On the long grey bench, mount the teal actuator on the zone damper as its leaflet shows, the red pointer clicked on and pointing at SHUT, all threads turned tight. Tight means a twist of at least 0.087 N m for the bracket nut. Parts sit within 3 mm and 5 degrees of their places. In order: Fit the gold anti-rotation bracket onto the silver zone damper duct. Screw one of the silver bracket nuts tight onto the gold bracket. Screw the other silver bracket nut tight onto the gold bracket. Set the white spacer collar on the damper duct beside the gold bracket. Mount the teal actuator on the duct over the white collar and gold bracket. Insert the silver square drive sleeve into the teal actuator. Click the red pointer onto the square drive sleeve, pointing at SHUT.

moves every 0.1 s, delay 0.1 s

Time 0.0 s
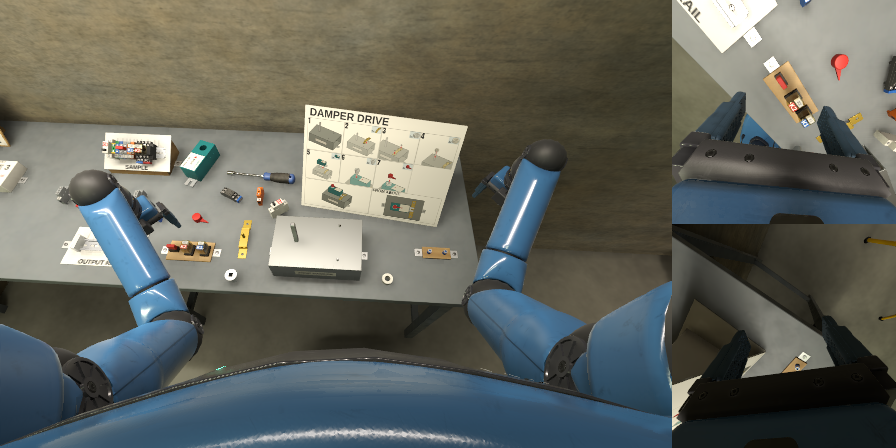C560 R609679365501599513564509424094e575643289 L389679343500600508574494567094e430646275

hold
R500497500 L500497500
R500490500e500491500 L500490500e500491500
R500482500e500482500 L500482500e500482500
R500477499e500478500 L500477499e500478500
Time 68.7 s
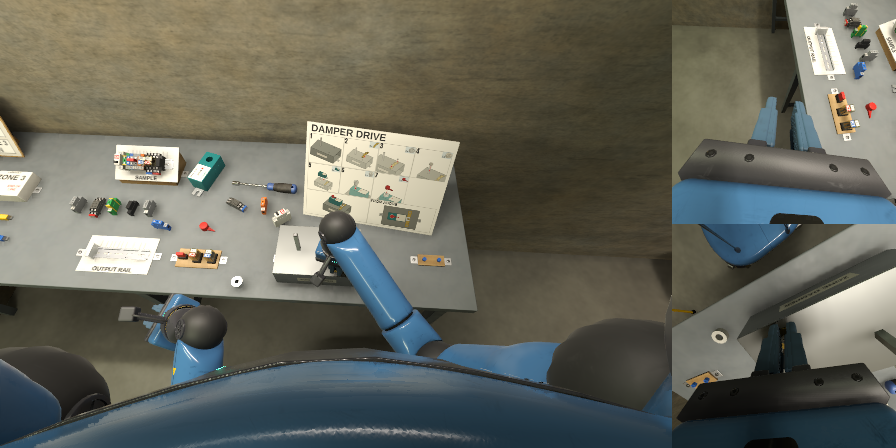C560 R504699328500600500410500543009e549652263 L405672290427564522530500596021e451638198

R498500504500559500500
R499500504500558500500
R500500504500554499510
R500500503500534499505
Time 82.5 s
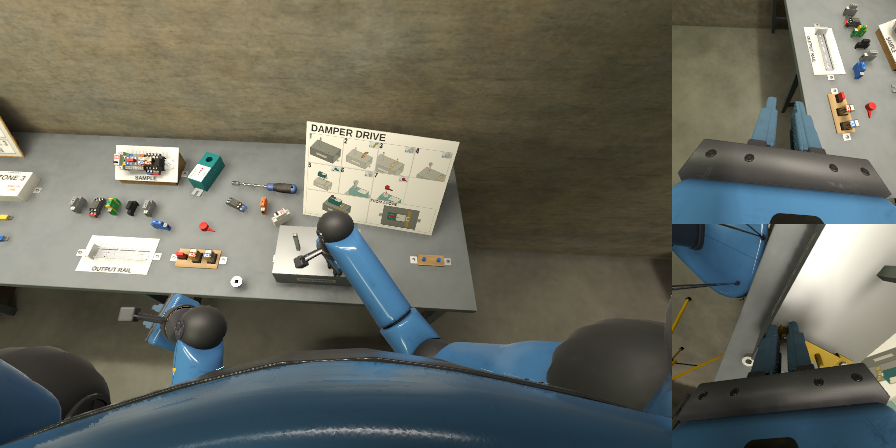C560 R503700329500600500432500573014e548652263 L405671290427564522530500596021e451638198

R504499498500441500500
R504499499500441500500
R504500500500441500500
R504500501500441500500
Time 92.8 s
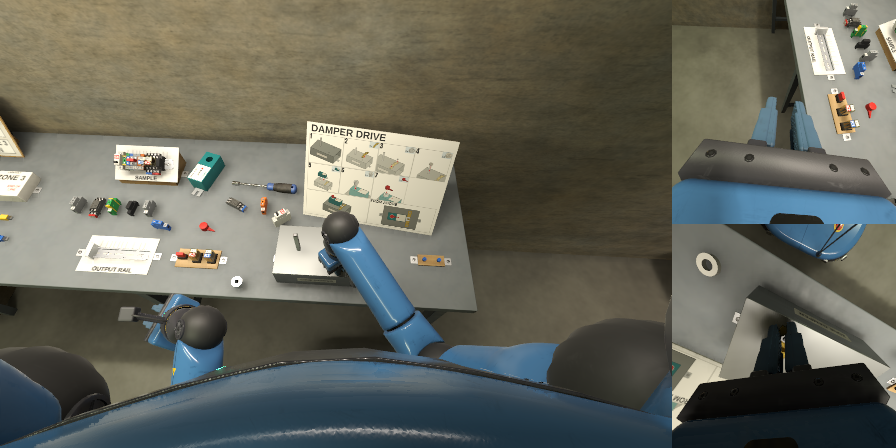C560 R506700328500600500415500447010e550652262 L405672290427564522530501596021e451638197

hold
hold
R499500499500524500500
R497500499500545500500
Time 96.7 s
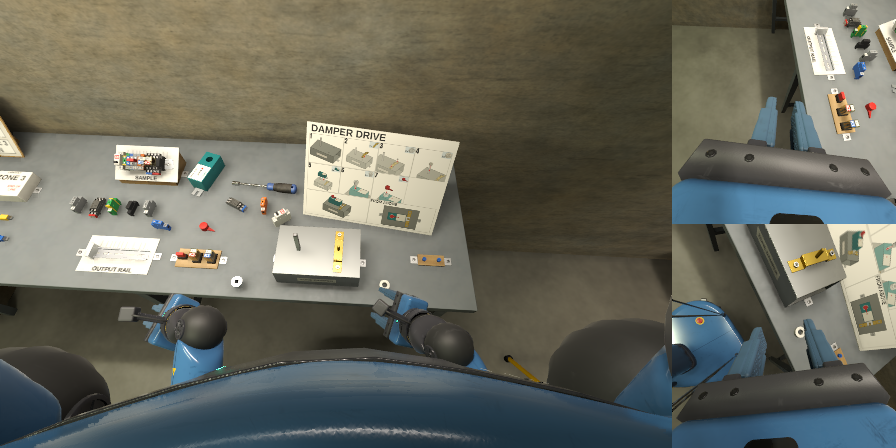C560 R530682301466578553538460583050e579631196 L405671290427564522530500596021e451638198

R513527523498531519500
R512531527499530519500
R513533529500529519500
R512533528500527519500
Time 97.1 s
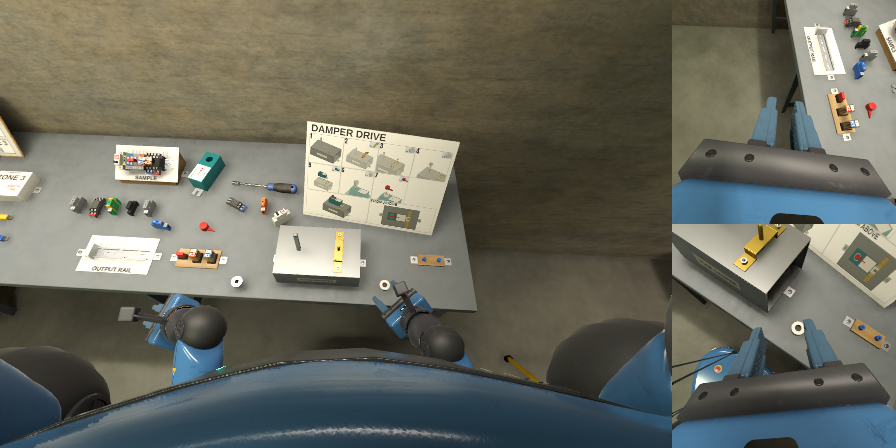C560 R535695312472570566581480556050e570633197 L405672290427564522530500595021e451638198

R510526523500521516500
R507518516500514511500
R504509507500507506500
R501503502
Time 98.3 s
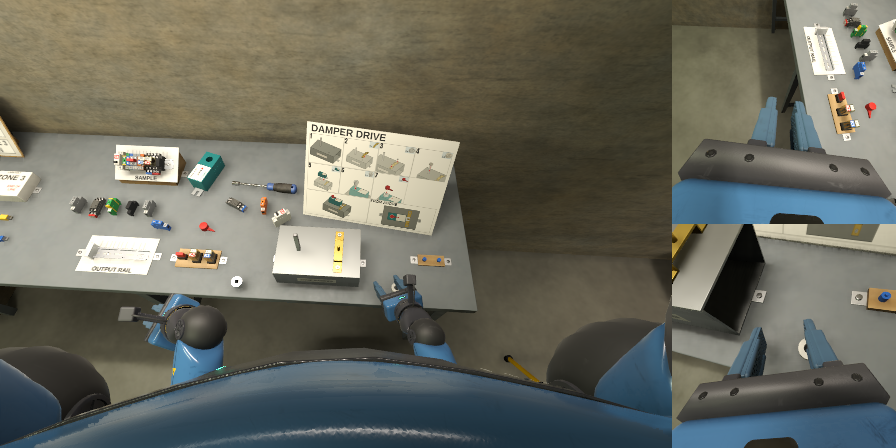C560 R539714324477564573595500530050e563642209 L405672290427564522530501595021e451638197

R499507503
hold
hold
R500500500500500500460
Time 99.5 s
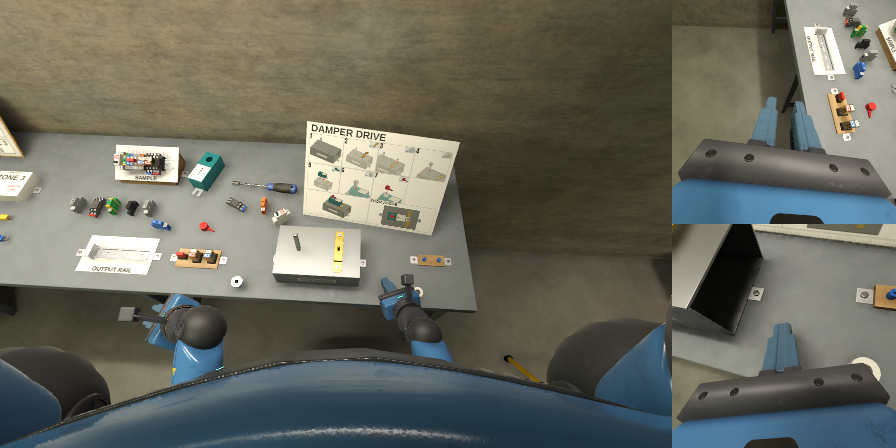C560 R538717325477564573595499530000e563643212 L405672290427564522530500596021e451638197

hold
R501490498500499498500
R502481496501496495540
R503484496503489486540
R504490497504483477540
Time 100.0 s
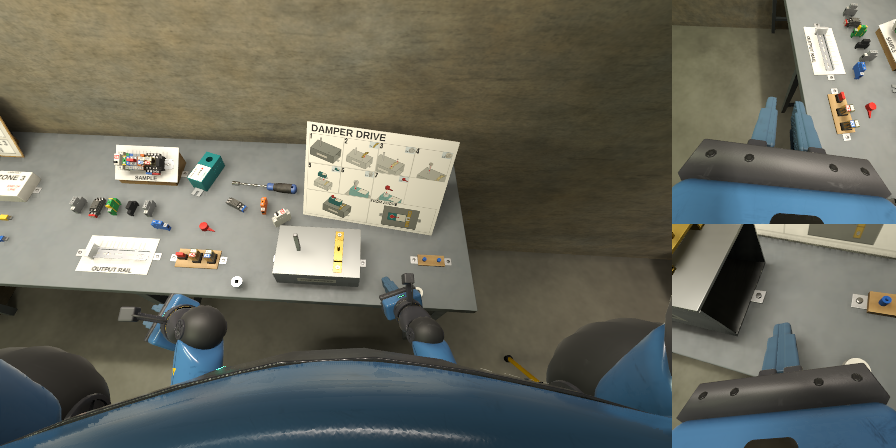C560 R539713324478565573594496533000e563642209 L405672290427564522530501596021e451638197

R504495497504479474540
R504498498503477473540
R504498499503477472537
R503497499503477473500
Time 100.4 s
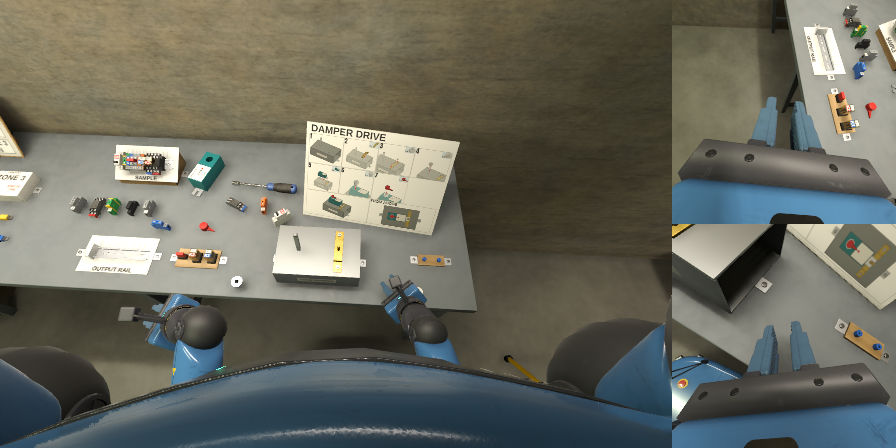C560 R541710323481569570572461557028e564641208 L405672290427564522530500596021e451638198

R504498498503476473500
R505498498502476473500
R504498498502476474500
R504498498502475474500
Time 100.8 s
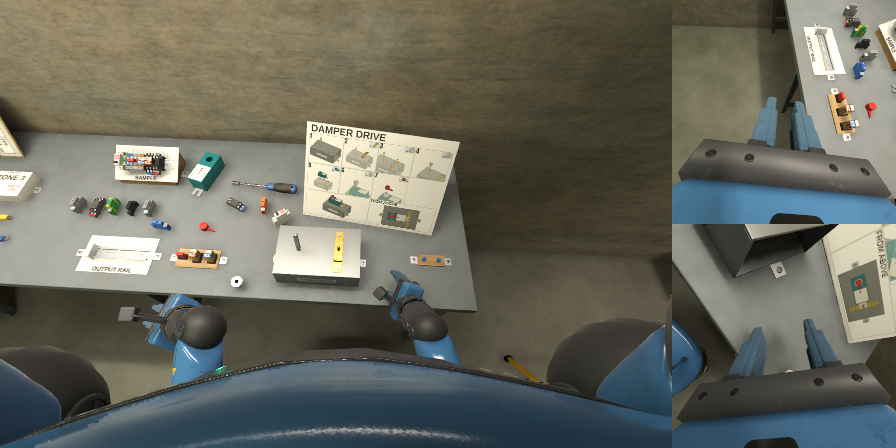C560 R542709322486573567525437573050e565641208 L405672290427564522530500596021e451638197

R504498498501475474500
R504498498501476474500
R504498498500475474500
R505498498500475474500
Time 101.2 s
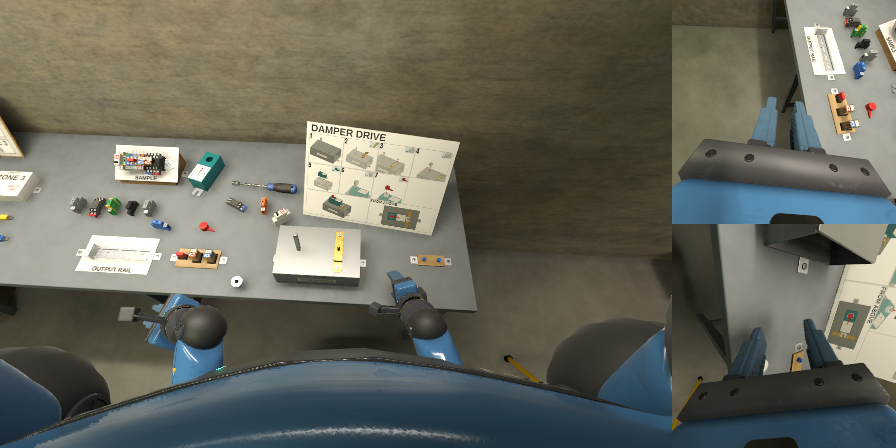C560 R544708322491576564471436571050e566642209 L405672290427564522530500596021e451638197

R505498498500475474500
R505499498499475475500
R504499498498475475500
R504498498498474475500
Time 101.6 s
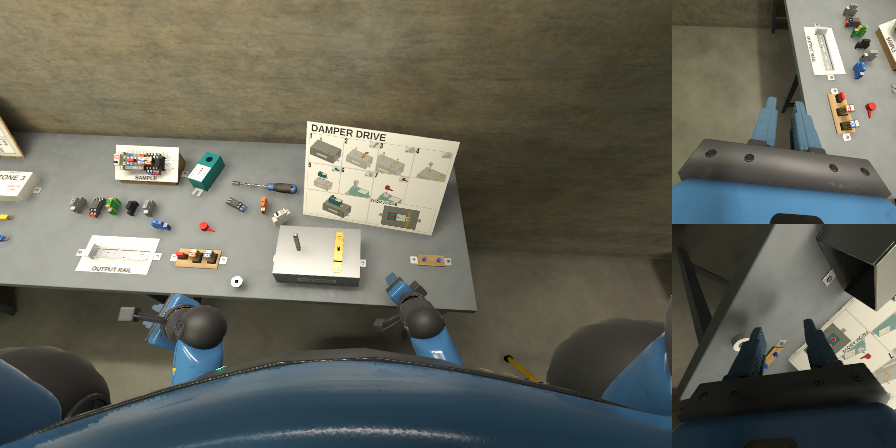C560 R546708321497579561425458551050e568642210 L405672290427564522530500596021e451638197

R505498499498474475500
R505498499497474475500
R505499498497474475500
R505499498496475475500
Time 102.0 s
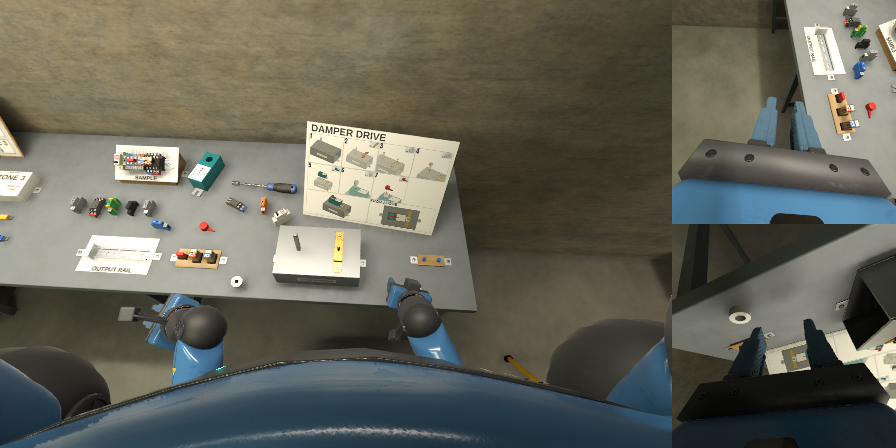C560 R548707320504581559401494516050e570642211 L405672290427564522530500596021e451638197

R505499498495475475500
R505498498495474476500
R505499498495474476500
R506499498494475475500
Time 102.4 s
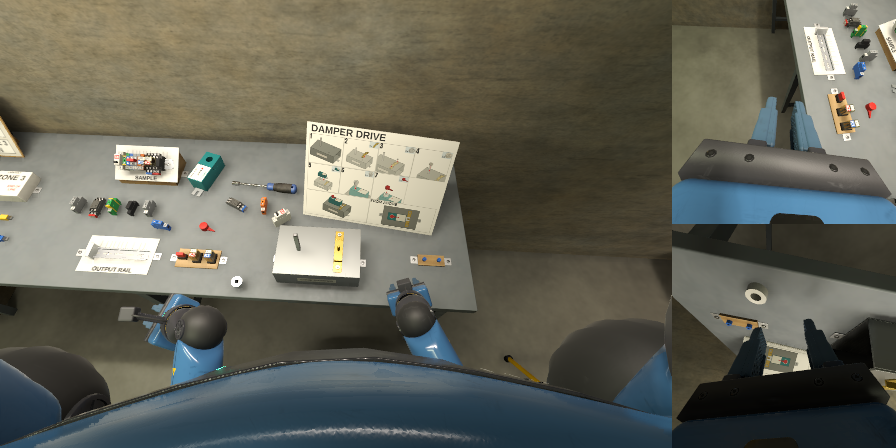C560 R550706319512581557408531476050e572643213 L405672290427564522530500596021e451638197

R506499498493475475500
R505499498493475475500
R505499498492475476500
R506499498491475476500
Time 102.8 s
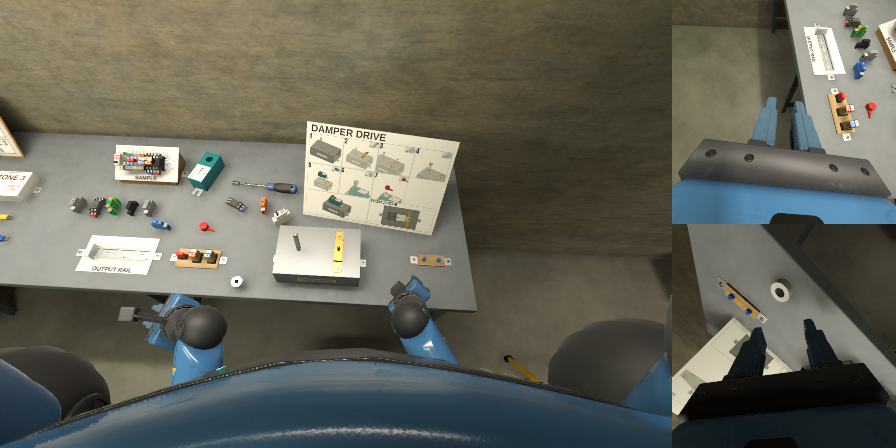C560 R553706318522580555442556441050e574643215 L405672290427564522530500596021e451638197

R506500498491475475500
R505499498491475475500
R505499499490476476500
R506499499489477476500
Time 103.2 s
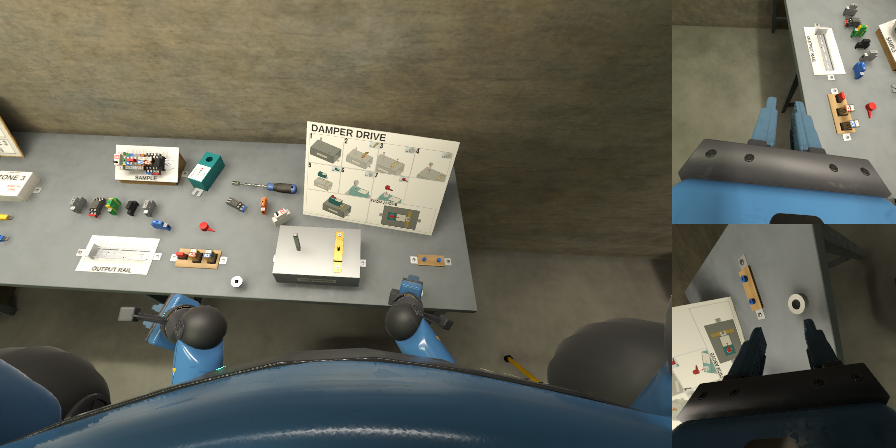C560 R555706317531578554492559420050e576644217 L405672290427564522530500596021e451638197

R506499498488477475500
R506499498488477475500
R506499498487477475500
R506499498487478475500
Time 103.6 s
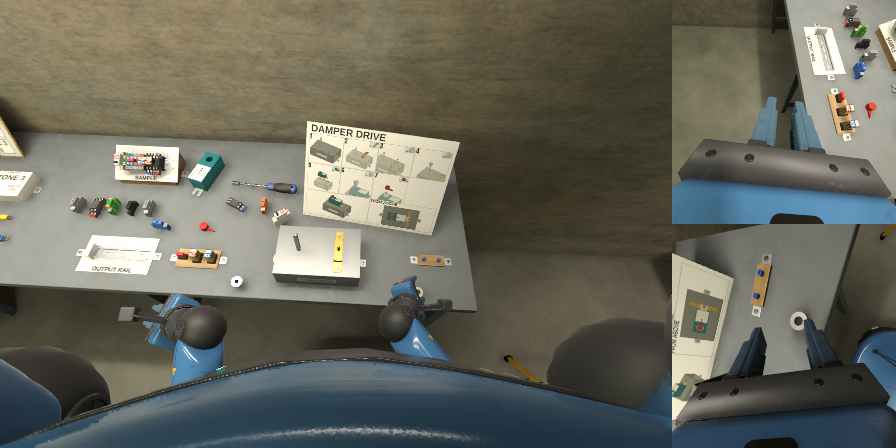C560 R558705317540574554541538417050e578645220 L405672290427564522530501596021e451638197

R505499499488480477500
R504499499489483481500
R502499499493490489500
hold
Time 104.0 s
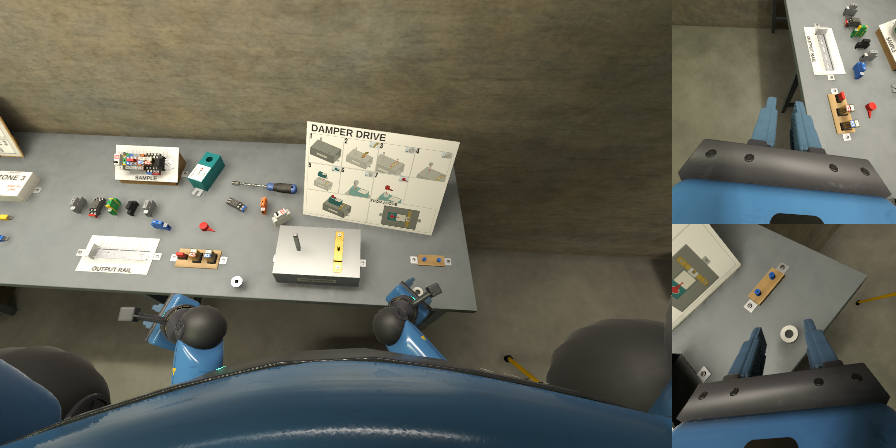C560 R560705316549569554572503431050e579645223 L405672290427564522530500596021e451638197

hold
R503510503
R506520507
R507521507
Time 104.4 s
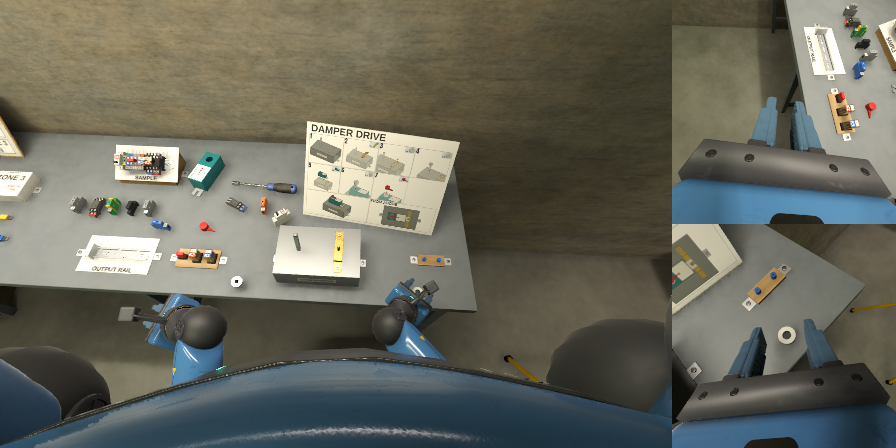C560 R561707316549568554574500433050e578646223 L405672290427564522530500596021e451638198

R505518506
R504516505
R504513504
R502507502
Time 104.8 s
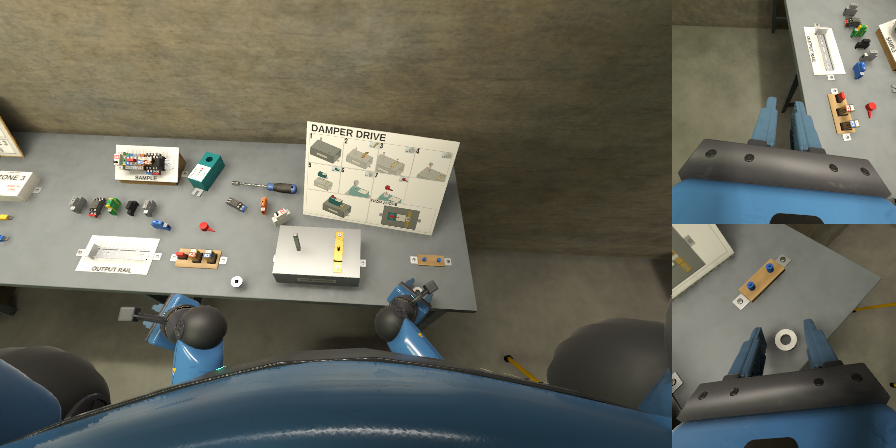C560 R563715319549568554574500432050e574647224 L405672290427564522530501596021e451638197

hold
hold
R500499500500500500460
R500500500500500500460
R500500500500500500460
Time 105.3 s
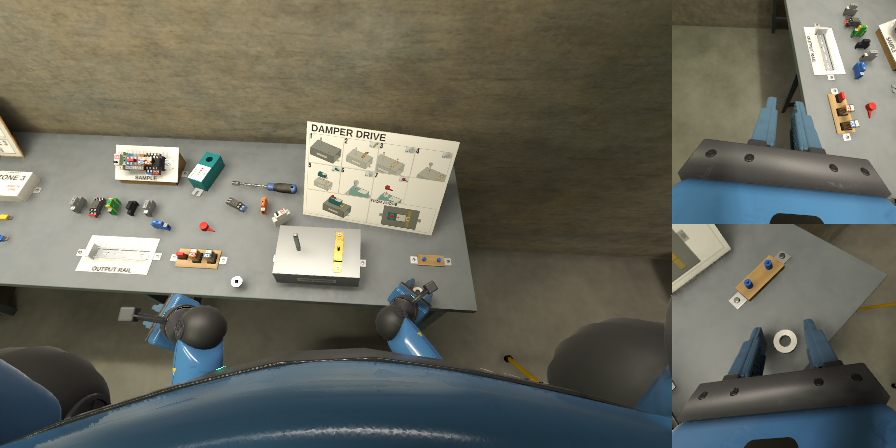C560 R564717320549568554574500432050e573647224 L405672290427564522530500596021e451638197

R500500500
R500500500500500500460
hold
hold
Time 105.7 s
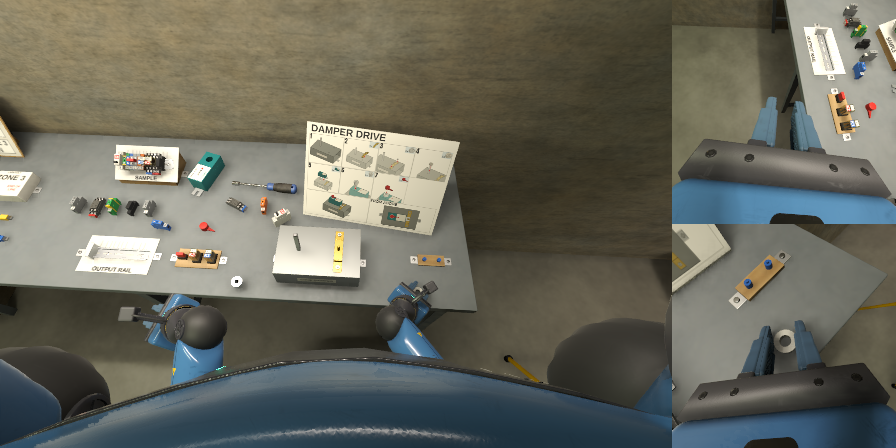C560 R564717320549568554574500432029e573647224 L405672290427564522530500596021e451638197

hold
R500489500
R496477501500498500500
R482471504499492501500
R467469507498484502500
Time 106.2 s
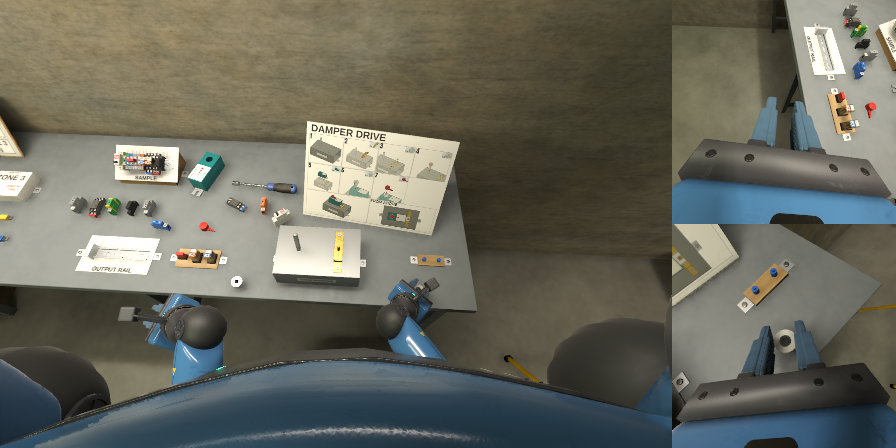C560 R562711320548569555576500435029e574647223 L405672290427564522530501596021e451638197

R457470510498479503500
R452471511499478503500
R450472511499477503500
R450472510500477502500
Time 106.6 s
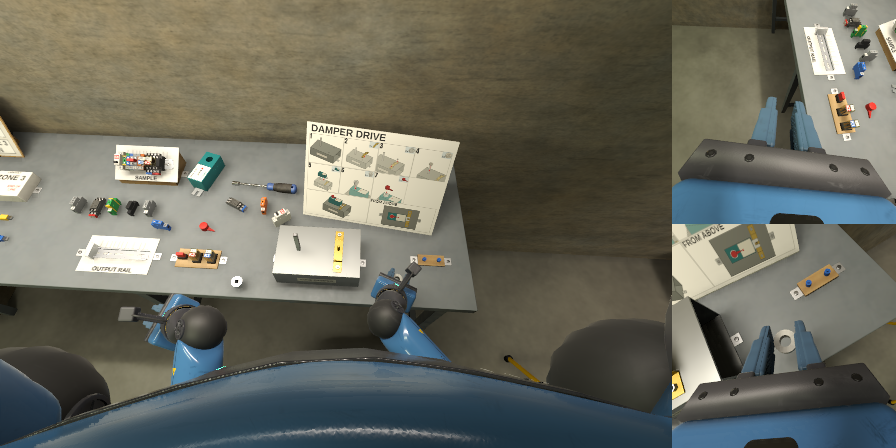C560 R543697324526571565592502461029e578646225 L405671290427564522530500596021e451638198

R450472510501478502500
R449472510501479502500
R449472510501479502500
R450472509502479502500
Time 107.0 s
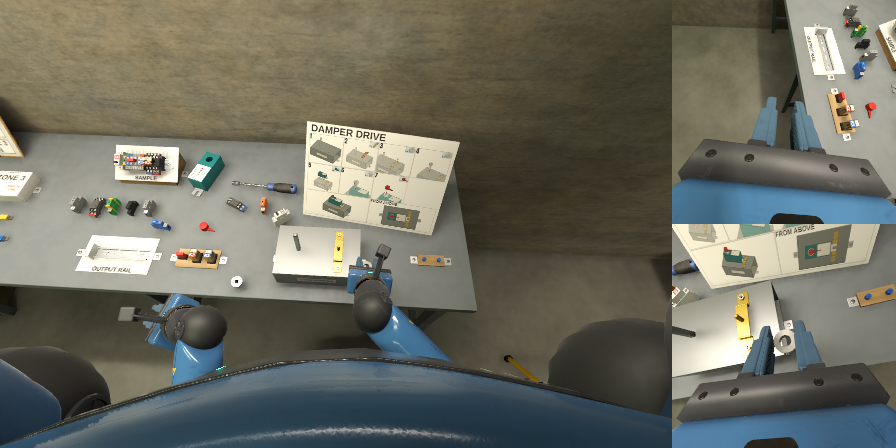C560 R520685329502571570600504493029e577648231 L405671290427564522530501596021e451638198

R450474509503479501500
R449477509503480500500
R448483509503480498500
R449489509502481497500
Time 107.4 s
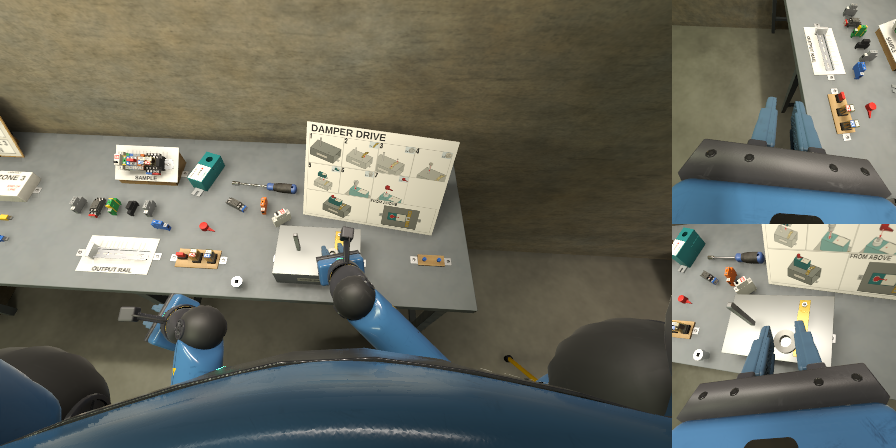C560 R498674333480568570597504524029e570651239 L405671290427564522530501596021e451638198

R459494507501485498500
R473498504501490498500
R487500501501495499500
R497499500500498500500
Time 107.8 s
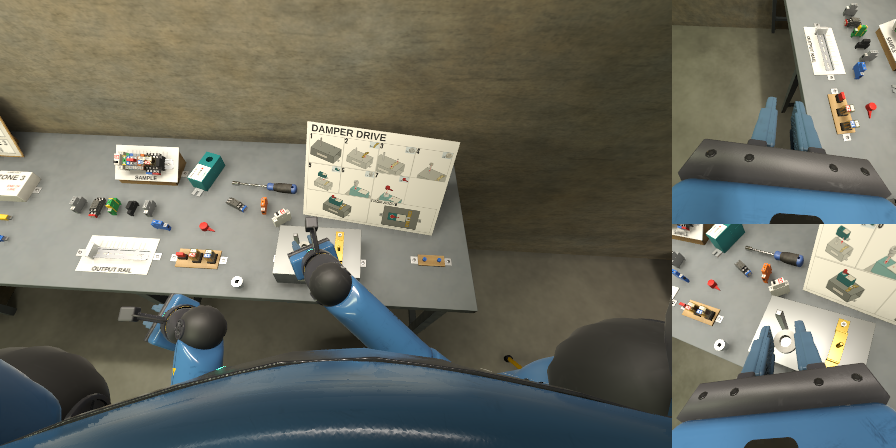C560 R482672335469568566590499543029e562653247 L405672290427564522530501596021e451638197

R501499500
hold
R499500502
R494502511
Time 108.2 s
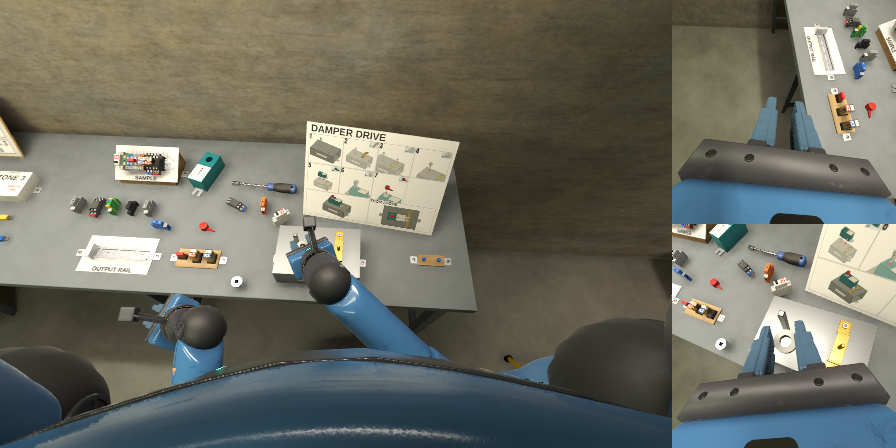C560 R482672335468568566590500544029e561653248 L405671290427564522530500596021e451638198

R489503520
R488503524
R489504522
R493505513
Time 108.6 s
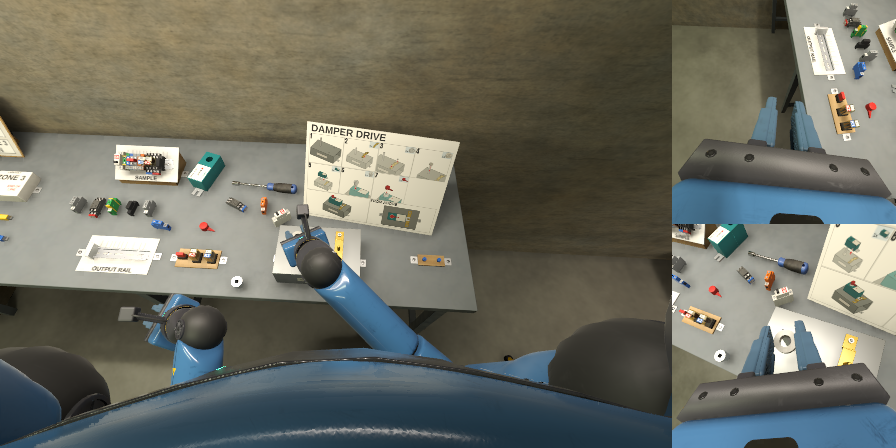C560 R477673344468568566590500544029e555653253 L405672290427564522530500595021e451638197

R498506505
R500509500500499501500
R501514499
R501526500
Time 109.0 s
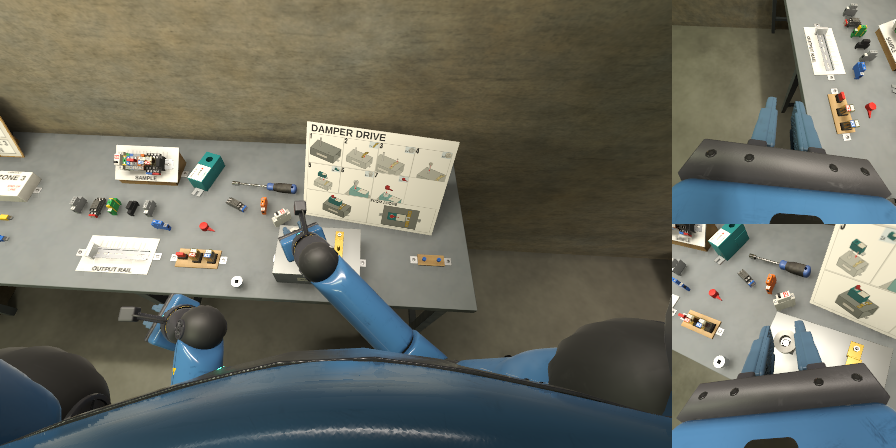C560 R476676346467568566589500545029e553653255 L405671291427564522530500596021e451638198

R500529500
R500531500
R501530499
R501525499
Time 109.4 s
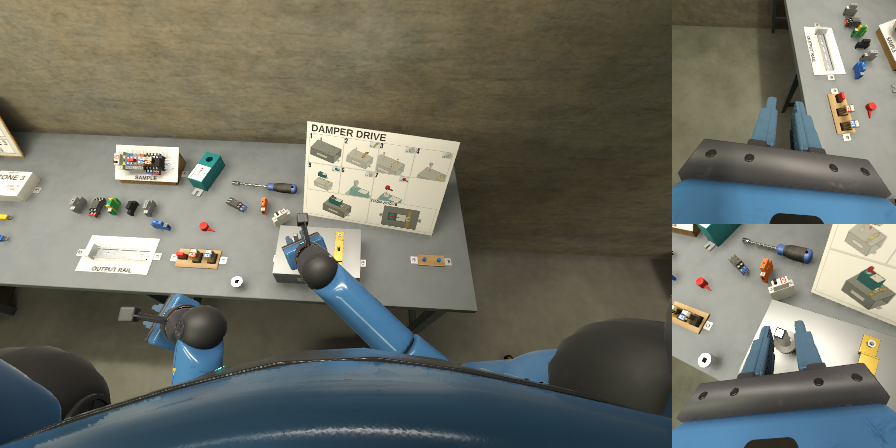C560 R476689346467568565589500545029e554653254 L405672290427564522530501596021e451638197

R501520500
R500514500
R500509500
R500505500
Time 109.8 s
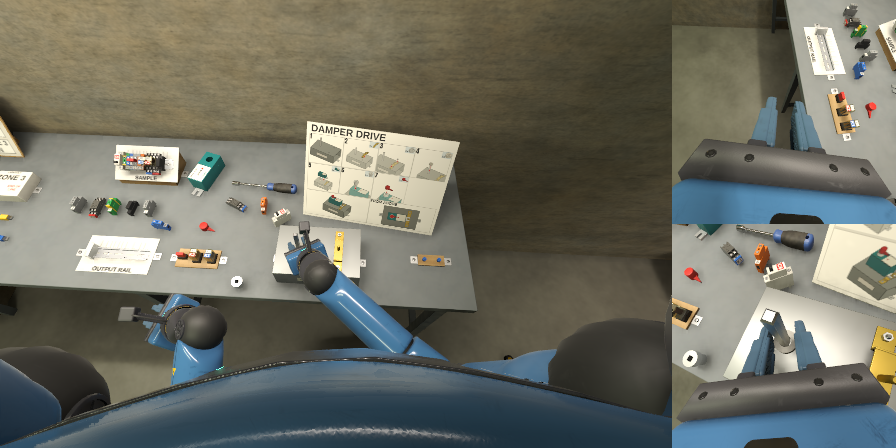C560 R476697346467568566589500545029e554653254 L405671290427564522530500596021e451638198

hold
hold
R501502500499501500514
hold
hold
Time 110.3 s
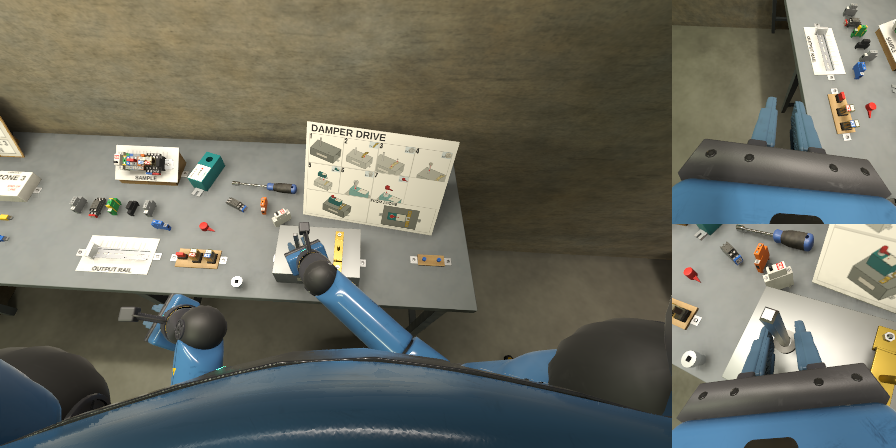C560 R476697346467568566590500544029e554653254 L405672290427564522530500596021e451638198

hold
hold
hold
hold
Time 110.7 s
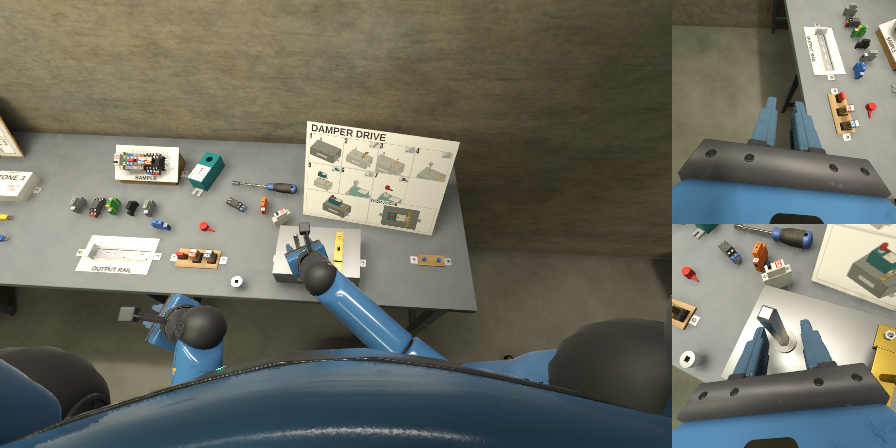C560 R476698346467568566590500544043e554653254 L405671290427564522530501596021e451638197

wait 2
R500499500
R501493498
R503483494
R511475488500502500500
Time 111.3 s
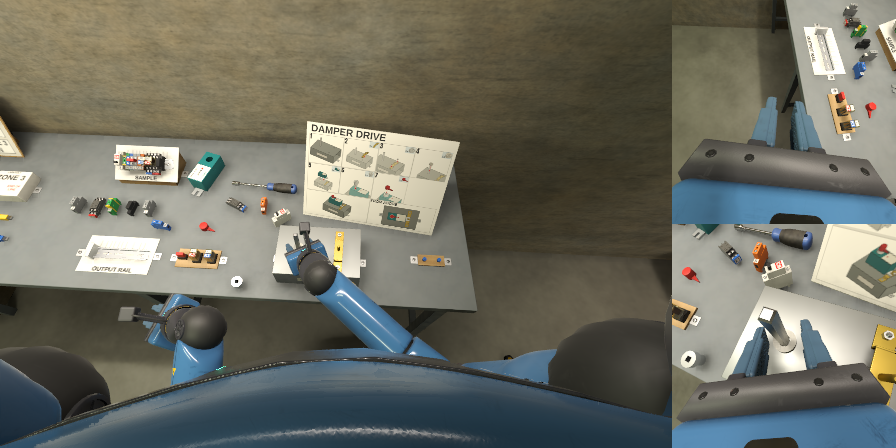C560 R476696346468568566590500544043e555653253 L405672290427564522530501596021e451638197

R524472481500507501500
R534474484501514503500
R538478497501521504500
R532486517501525503500
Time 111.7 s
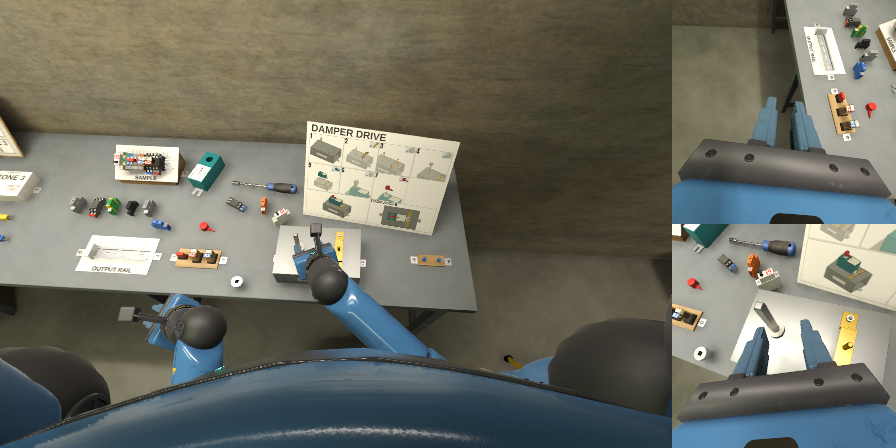C560 R486685339473567569594502534043e562653247 L405672290427564522530500596021e451638197

R520494540501527502500
R512499554500528501500
R510500557500528500500
R509500556501527498500
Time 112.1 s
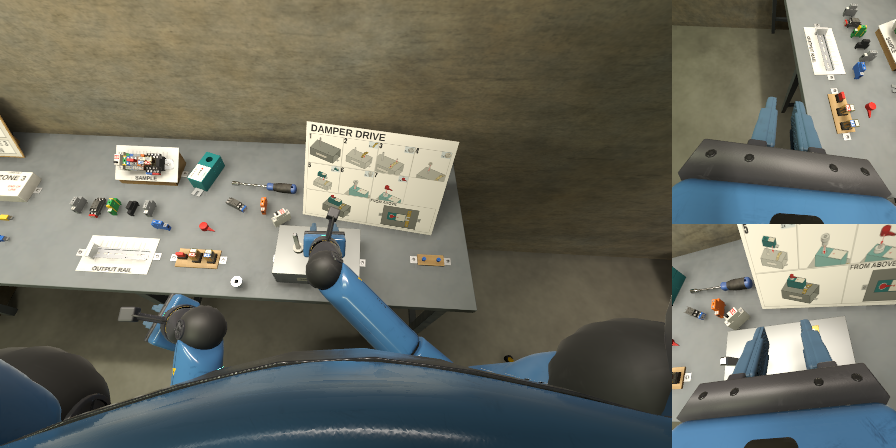C560 R496681354500566575600506495043e553653255 L404671290427564522530500596021e451638198

R510499553501526497500
R510498545500523497500
R508498533500517496500
R504499520500510497500
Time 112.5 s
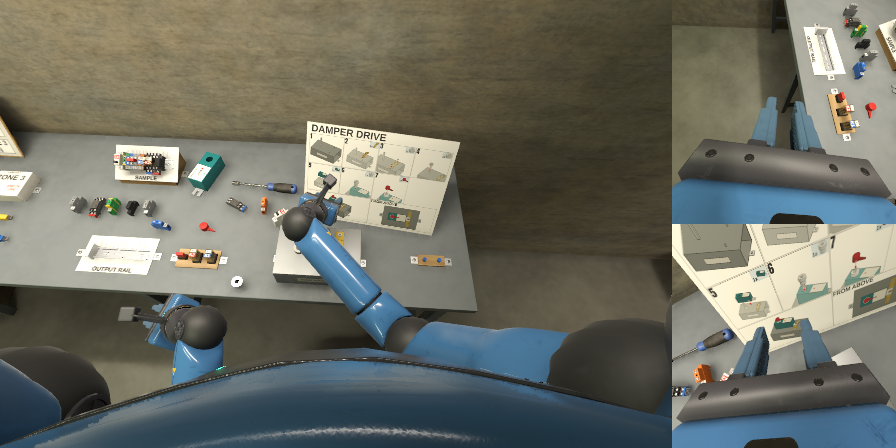C560 R501681376530565570591503458043e536647275 L405672290427564522530501595021e451638197

R502499508
R500499502500501500500
hold
hold
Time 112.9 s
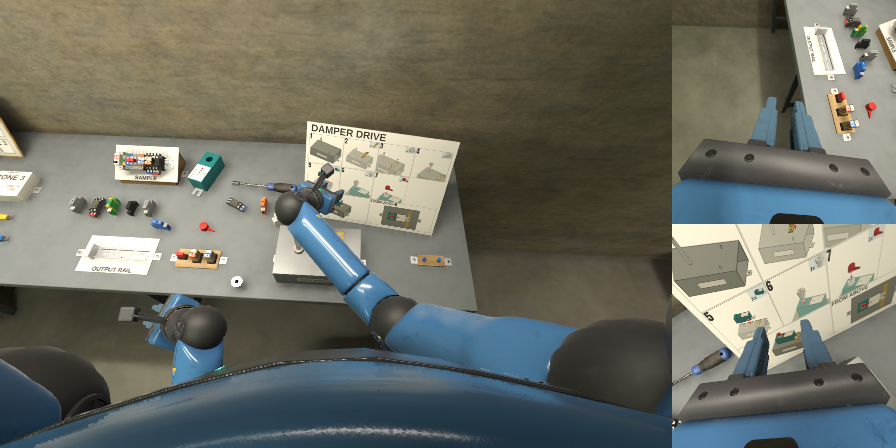C560 R502681381538564566587501450043e531644281 L405672290427564522530501595021e451638197

B501502501
B505508502
B510516504
B515525507
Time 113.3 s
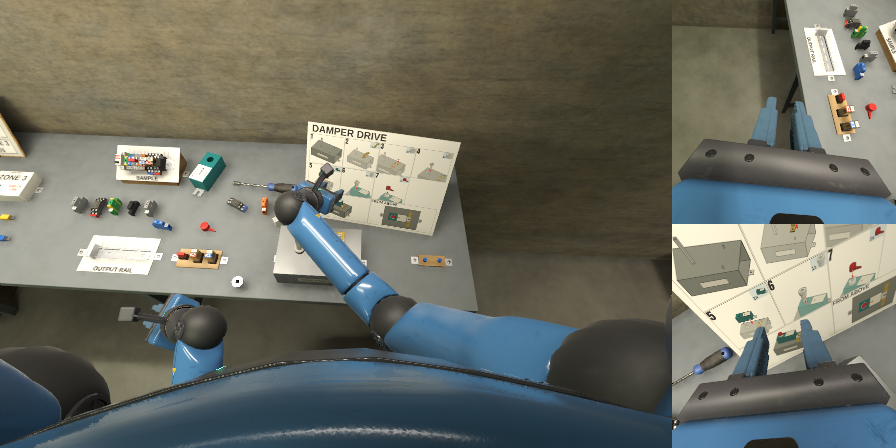C560 R501681382538564567587501450043e530644282 L404671291426564523530500596021e450638198

L495502502500500499500 B520533510
B524540511
L497502502 B527546513
B530550514
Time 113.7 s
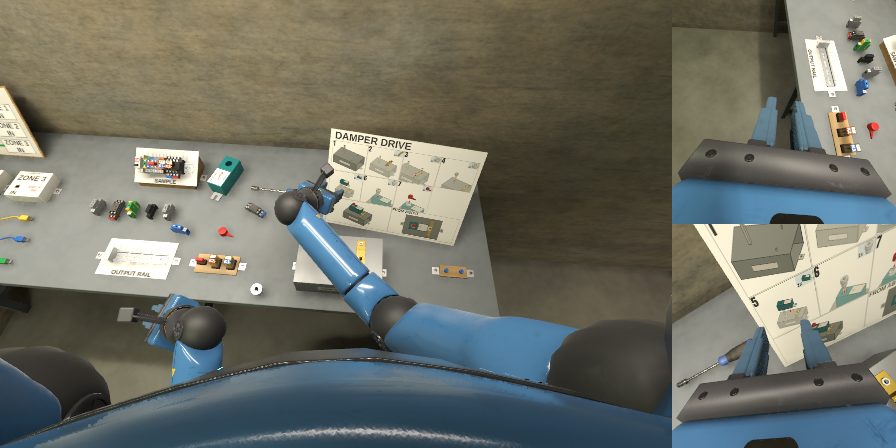C560 R501681381538564567587501450043e530644282 L404671290427564523530500596021e451638198

B532553515
B533555516
B533557517
B534557517
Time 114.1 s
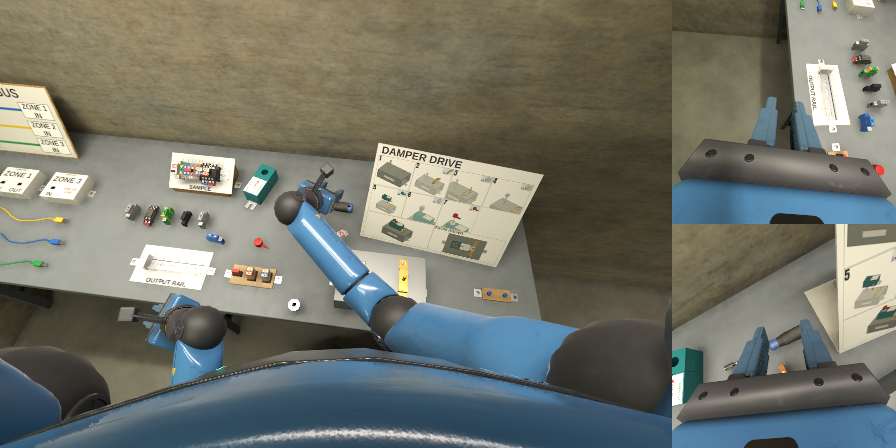C560 R501681381538564567587501450043e531644281 L405671290427564523530500595021e451638197

B533556516
B531552515
B529548514
R502499498500500500500 B526543512
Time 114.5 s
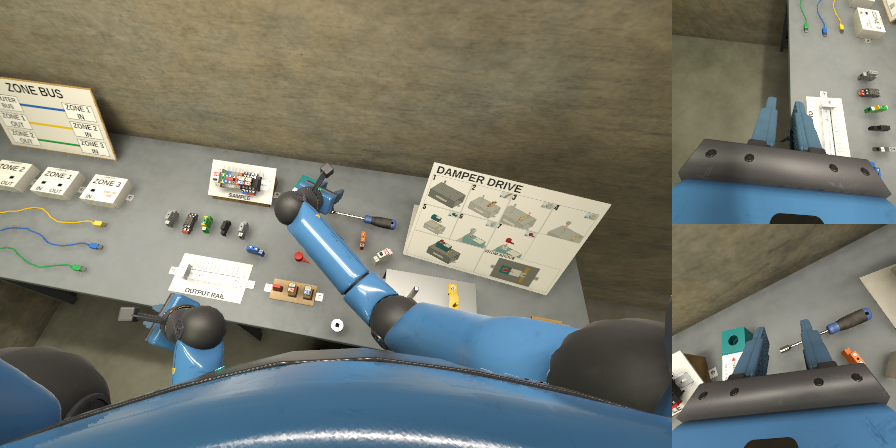C560 R502681381538564566587500450043e532644281 L405672290427565522530500596021e452638197

B522537510
B518530509
B514522507
B509514504
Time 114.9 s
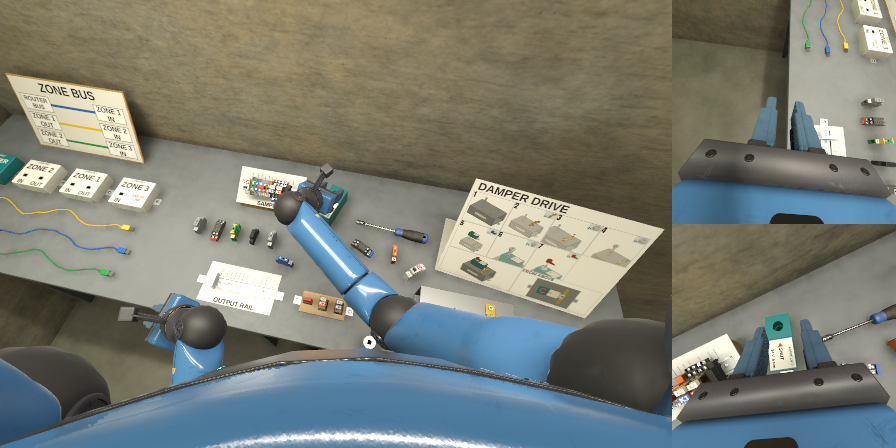C560 R502681381538564566587500450043e532644281 L405672290427565522530500596021e452638197

R503499499 B503506501
hold
hold
hold
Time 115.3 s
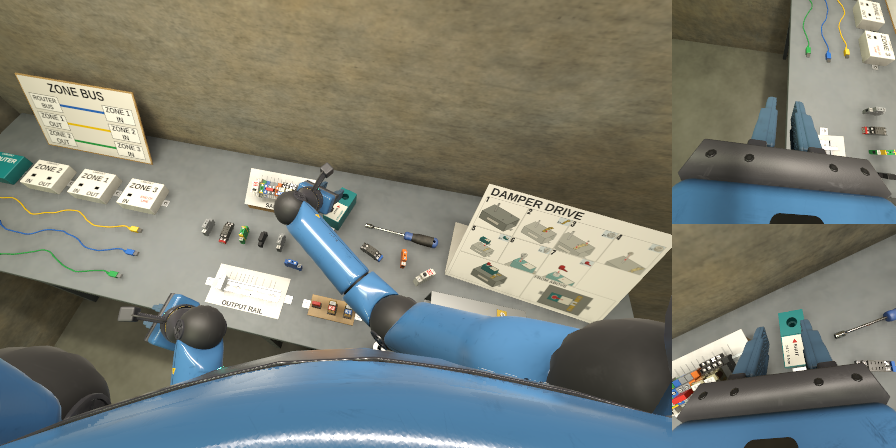C560 R502681381538564566587500450043e532644281 L405672290427565522530500596021e452638197

hold
hold
R500508501500500500529 B500500500
R503515500
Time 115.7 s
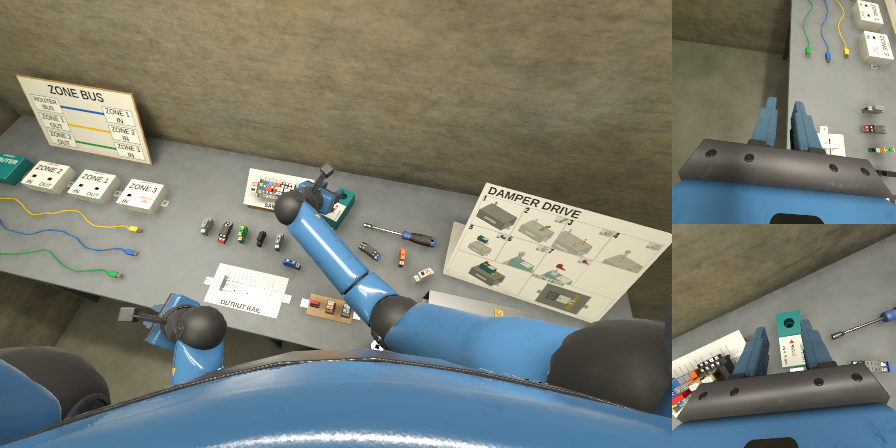C560 R501681381538564566587500450043e531644282 L405671290427564523530500595021e451638198

R507522500
R508526500
R506523500500500499500
R503516500
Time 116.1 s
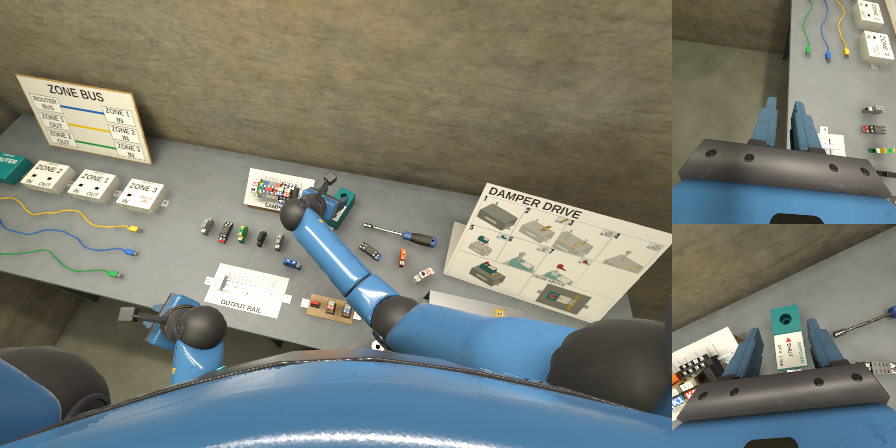C560 R503691382538564566587501450066e532644281 L405671290427564523530500596021e451638198

R500508500
R500503500
hold
hold
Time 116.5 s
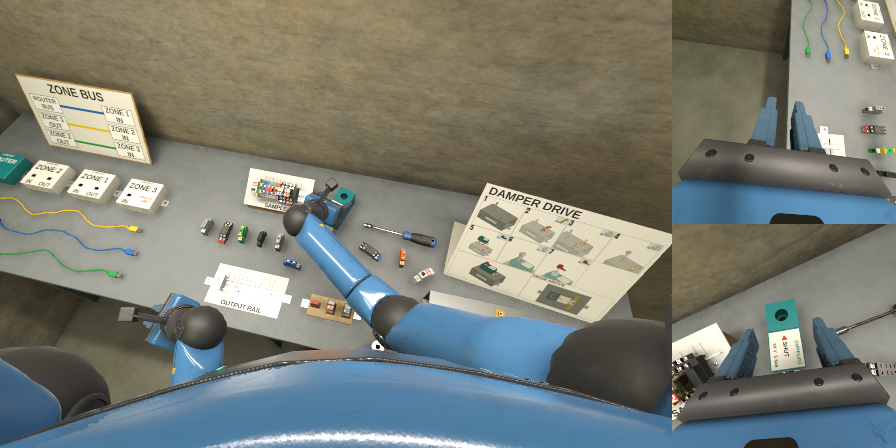C560 R505695381539564566587499450072e532644281 L405672290427564523530500596021e452638197

hold
hold
R500507503
R501514507500500501500
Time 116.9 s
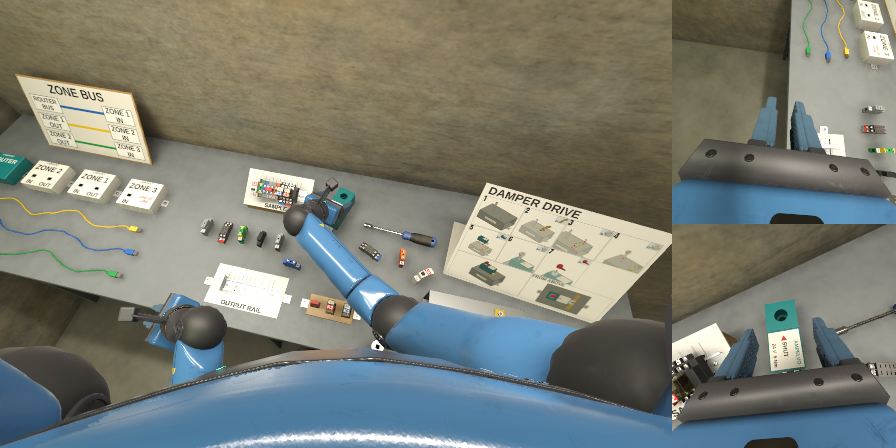C560 R504695382539564566587500450072e532644282 L405671290427564523530500596021e451638197

R502517508
R502517508
R502515506
R502513504
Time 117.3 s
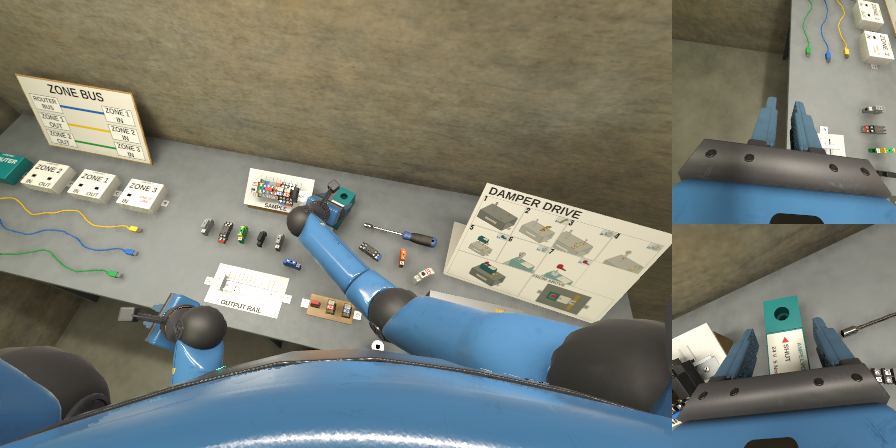C560 R505702385538564566587500450072e530642285 L405672290427564523530500596021e451638197

R502511503
R502509503
hold
R500501500
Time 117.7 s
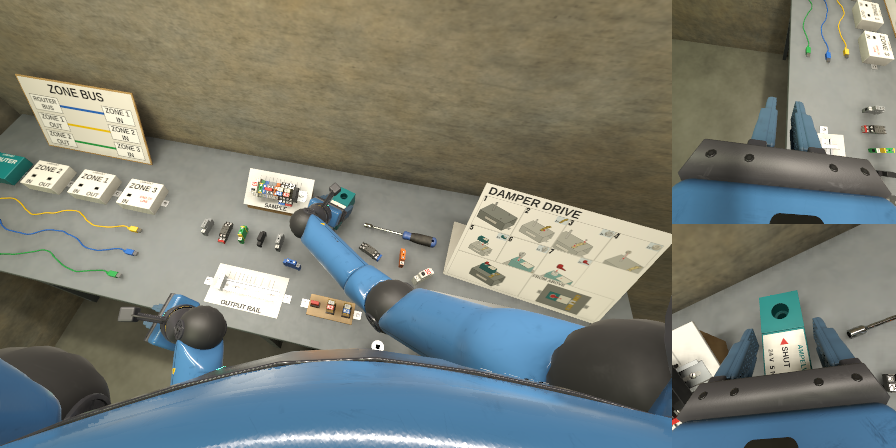C560 R506707387538564566587500450072e529640288 L405672290427564523530500596021e451638197

hold
R500500500499500500460
R500500500500500500460
R500500500500500500460
